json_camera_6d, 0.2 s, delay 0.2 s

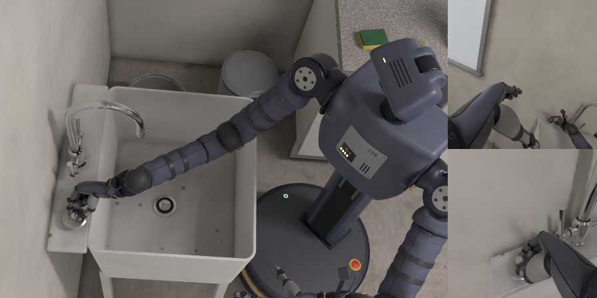R -419 185 1755, -49 81 32, -80 -57 19, 5, tips 15 33 124, 17 62 125, 6 44 67, -9 40 59, -21 40 54. L 76 296 1363, -66 -36 66, 75 -39 53, 96, tips 15 12 123, 21 -106 124, 4 -106 125, -13 -107 122, -28 -104 102. Camera 2037, 11 -45 -88
{"right": {"position": [-0.419, 0.185, 1.755], "rotation": [-0.338, 0.161, -0.927, -0.801, -0.567, 0.194], "gripper": 0.005, "thumb": [0.015, 0.033, 0.124], "index": [0.017, 0.062, 0.125], "middle": [0.006, 0.044, 0.067], "ring": [-0.009, 0.040, 0.059], "little": [-0.021, 0.040, 0.054]}, "left": {"position": [0.076, 0.296, 1.363], "rotation": [-0.066, -0.846, -0.529, 0.749, -0.392, 0.533], "gripper": 0.096, "thumb": [0.015, 0.012, 0.123], "index": [0.021, -0.106, 0.124], "middle": [0.004, -0.106, 0.125], "ring": [-0.013, -0.107, 0.122], "little": [-0.028, -0.104, 0.102]}}

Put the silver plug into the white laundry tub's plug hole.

{"right": {"position": [-0.345, 0.165, 1.755], "rotation": [-0.264, 0.162, -0.951, -0.881, -0.441, 0.169], "gripper": 0.000, "thumb": [0.018, 0.055, 0.116], "index": [0.019, 0.041, 0.117], "middle": [0.006, 0.044, 0.064], "ring": [-0.010, 0.042, 0.057], "little": [-0.021, 0.041, 0.051]}, "left": {"position": [0.076, 0.295, 1.363], "rotation": [-0.066, -0.846, -0.529, 0.750, -0.392, 0.534], "gripper": 0.096, "thumb": [0.015, 0.012, 0.123], "index": [0.021, -0.106, 0.124], "middle": [0.004, -0.106, 0.125], "ring": [-0.013, -0.107, 0.122], "little": [-0.028, -0.104, 0.102]}}
